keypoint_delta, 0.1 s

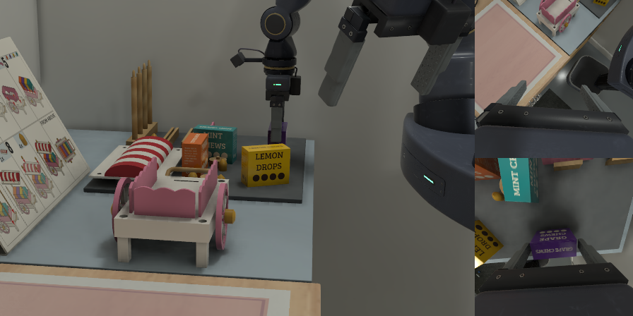R 91 372 1523, 1 100 1, 11 -1 99, 96. L 141 129 719, -25 89 39, 85 0 53, 110. Base. Camera 444, 1 28 96, 100 -2 0

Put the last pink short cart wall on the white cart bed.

R500486500 L500500500 B500500500
